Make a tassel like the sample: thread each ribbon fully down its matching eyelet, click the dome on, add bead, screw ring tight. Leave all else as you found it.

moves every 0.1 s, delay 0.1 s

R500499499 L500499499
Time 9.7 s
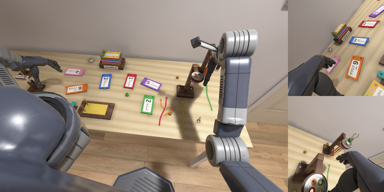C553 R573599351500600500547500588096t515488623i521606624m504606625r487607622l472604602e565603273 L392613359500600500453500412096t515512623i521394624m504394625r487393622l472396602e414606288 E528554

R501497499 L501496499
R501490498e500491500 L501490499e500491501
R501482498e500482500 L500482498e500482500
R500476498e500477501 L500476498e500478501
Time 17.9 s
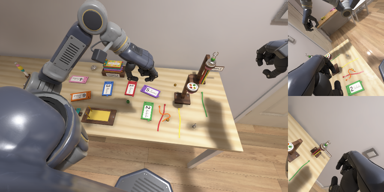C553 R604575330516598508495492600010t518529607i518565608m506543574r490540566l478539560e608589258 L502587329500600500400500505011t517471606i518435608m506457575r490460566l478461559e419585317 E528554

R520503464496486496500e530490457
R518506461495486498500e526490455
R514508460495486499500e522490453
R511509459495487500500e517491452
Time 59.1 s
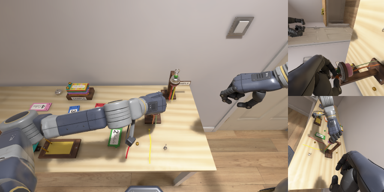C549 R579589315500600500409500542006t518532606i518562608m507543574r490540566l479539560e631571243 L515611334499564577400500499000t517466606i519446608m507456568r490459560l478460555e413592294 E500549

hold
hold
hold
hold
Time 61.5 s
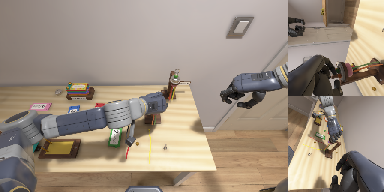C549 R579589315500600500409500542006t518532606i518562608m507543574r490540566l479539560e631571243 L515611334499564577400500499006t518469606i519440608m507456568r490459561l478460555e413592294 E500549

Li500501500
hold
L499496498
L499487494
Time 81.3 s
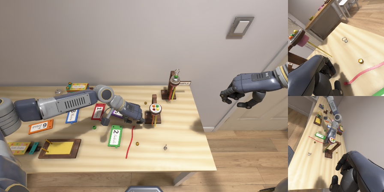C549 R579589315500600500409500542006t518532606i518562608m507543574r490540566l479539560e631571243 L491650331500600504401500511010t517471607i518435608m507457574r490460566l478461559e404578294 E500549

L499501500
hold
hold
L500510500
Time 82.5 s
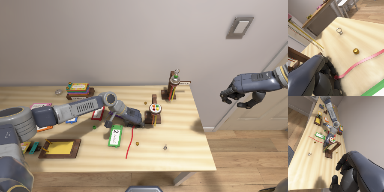C549 R579589315500600500409500542006t518532606i518562608m507543574r490540566l479539560e631571243 L491664333500600500401500511010t517471606i518435607m507457574r490460566l478461559e409587294 E500549

hold
hold
Li500504501
hold
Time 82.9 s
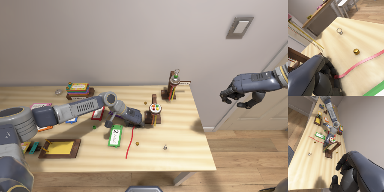C549 R579589315500600500409500542006t518532606i518562608m507543574r490540566l479539560e631571243 L491664333501600500401501511004t517467606i518438607m507457574r490460566l478461559e409587294 E500549

Lt500499501i500504501
Lt500498501i500504501
Lt500498500i500504501
Lt500499500i500500501
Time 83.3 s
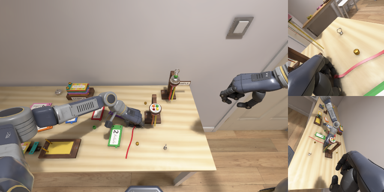C549 R579589315500600500409500542006t518532606i518562608m507543574r490540566l479539560e631571243 L492664333501600500401501511001t517465606i518441607m507457574r490460566l478461559e409587294 E500549

Lt500500499i500501499
Lt501498498i501503498m500500497r500500497l500500497
Li501503499l501500497
Li500503500m500500497r500500497
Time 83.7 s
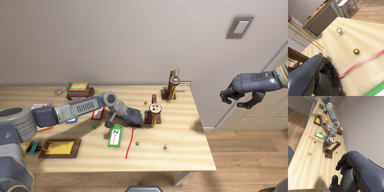C549 R579589315500600500409500542006t518532606i518562608m507543574r490540566l479539560e631571243 L491664333501600500401501511001t517465605i519441606m507457573r490460565l478461558e409587294 E500549

Lm500500497r500500497l501499498
Lm500500497l500500498
Lt500498500m500500497r500500497l500500498
Lm500500497l500500498
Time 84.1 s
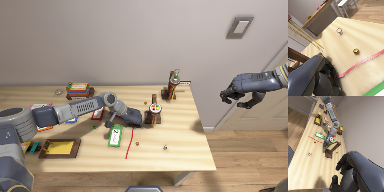C549 R579589315500600500409500542006t518532606i518562608m507543574r490540566l479539560e631571243 L491664333501600500401501511000t518465605i519442606m507457569r491460561l479460555e409587294 E500549

L497501499
L497497499m500499498r499499498l500499499
L498490499
L499482499m500499499r500499499l500499499
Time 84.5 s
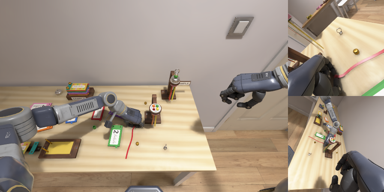C549 R579589315500600500409500542006t518532606i518562608m507543574r490540566l479539560e631571243 L491664333500600500401500512000t518465606i518442607m507456566r490460559l479460553e409587294 E500549

L499473499t500499500i500502500r500498500l501500500e495482504
L499464500m500500501r500499501l500500501e494477505
L500457499m500501502r500500502e493475504
L500453499500499500500t500498499l500500502e493474503
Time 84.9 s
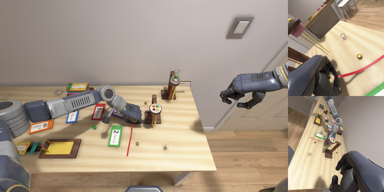C549 R579589315500600500409500542006t518532606i518562608m507543574r490540566l479539560e631571243 L491652333500600500401500512001t518465606i518442608m507455565r490458558l479459553e406580295 E500549

L499450499e494474502
L499448499499499500500e494472501
L499447499e496473501
L499447499500499500500e498473501
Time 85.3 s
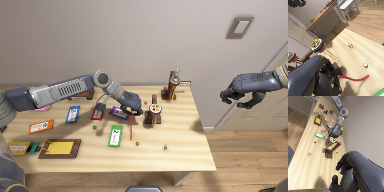C549 R579589315500600500409500542006t518532606i518562608m507543574r490540566l479539560e631571243 L491630333500600500401500510001t517465606i518442608m507456567r490459560l478459555e403567295 E500549

L499448499500498500500t500497499i500503499m500500501e497472500
L500448499500498500500l501500499e499473499
L500447499500498500500m500499500e501472499
L500447499499498500500t500498499e502475499
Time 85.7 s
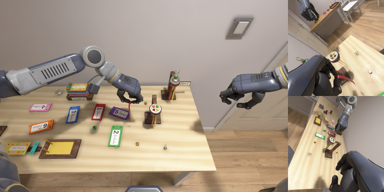C549 R579589315500600500409500542006t518532606i518562608m507543574r490540566l479539560e631571243 L491607333500600501400500508000t517465606i518443608m507456568r490459560l479459555e401555295 E500549

L503448500499498500500e505474500
L508451499500498500500t501497499i501503498e509474502
L515457498500497500500r500499499e513478505
L523464499t501498499e519486511
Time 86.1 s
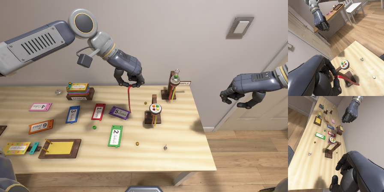C549 R579589315500600500409500542006t518532606i518562608m507543574r490540566l479539560e631571243 L493583333500600500400500504001t517465606i518443608m507456567r490459560l479459554e403542295 E500549

L530473499500498500500t500498499i500502499r499500500l500500501e524494516
L535481499500498500500m500501501e527493516
L534489499500498500500
L530495499
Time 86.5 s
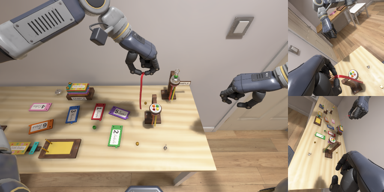C549 R579589315500600500409500542006t518532606i518562608m507543574r490540566l479539560e631571243 L506571333500600500400500501001t517465606i519443608m507456567r490459560l479459554e414537300 E500549

L522498498
L514499498500499499500
L506500499
L501500499
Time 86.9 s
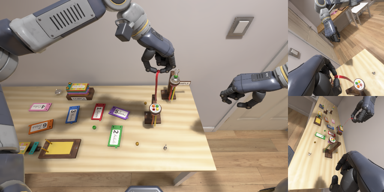C549 R579589315500600500409500542006t518532606i518562608m507543574r490540566l479539560e630571243 L516569333500600500400500499000t517465606i518443608m507457568r490459560l478459555e422535304 E500549

hold
hold
hold
hold
